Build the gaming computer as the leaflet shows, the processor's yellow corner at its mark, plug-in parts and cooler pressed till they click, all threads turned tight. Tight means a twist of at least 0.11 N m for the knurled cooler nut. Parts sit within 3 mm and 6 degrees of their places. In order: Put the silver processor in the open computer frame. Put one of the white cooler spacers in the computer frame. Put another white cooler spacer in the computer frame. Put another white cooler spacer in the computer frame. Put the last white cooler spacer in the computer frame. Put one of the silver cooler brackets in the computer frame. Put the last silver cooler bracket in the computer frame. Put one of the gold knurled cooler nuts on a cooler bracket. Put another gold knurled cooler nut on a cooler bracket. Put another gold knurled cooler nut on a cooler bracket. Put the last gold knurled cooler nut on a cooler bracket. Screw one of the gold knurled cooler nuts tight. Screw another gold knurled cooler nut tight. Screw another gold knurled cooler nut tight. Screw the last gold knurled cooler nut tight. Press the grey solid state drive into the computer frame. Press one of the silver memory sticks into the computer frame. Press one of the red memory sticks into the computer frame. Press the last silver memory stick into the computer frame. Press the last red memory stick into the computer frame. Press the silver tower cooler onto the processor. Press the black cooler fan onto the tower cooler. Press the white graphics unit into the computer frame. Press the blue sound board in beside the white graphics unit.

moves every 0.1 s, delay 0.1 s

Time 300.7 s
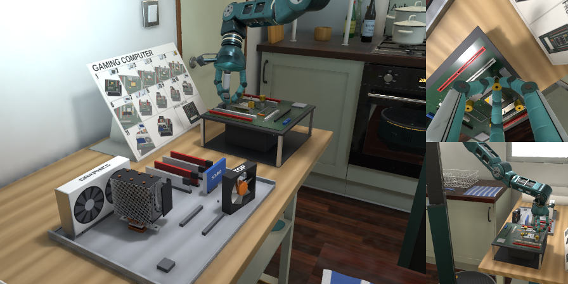C524 R510586526498600503532498595012t500485652i512507652m488507652e555508492

R500499499498556500500
R500499499500556501500
R500499499500556500500
R500499499500557500500
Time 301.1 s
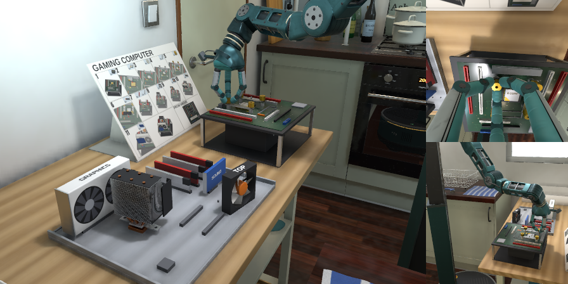C524 R510586526500600500591500542012t500485652i511507652m488507652e565522483

R500499498501556500500
R500499498501556500500
R499499499501551500500
R499499499501533500500
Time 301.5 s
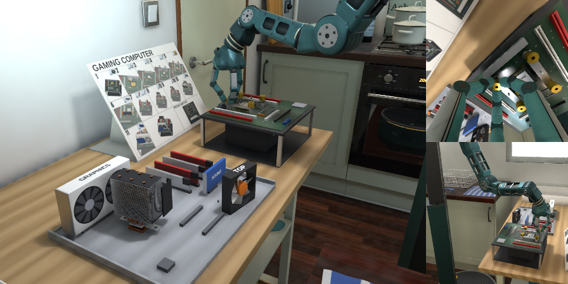C524 R510586526500600499593500464012t500485652i512507652m488507652e570530472

R499499499501513500500
hold
hold
Rt500507497i491494495m509495495
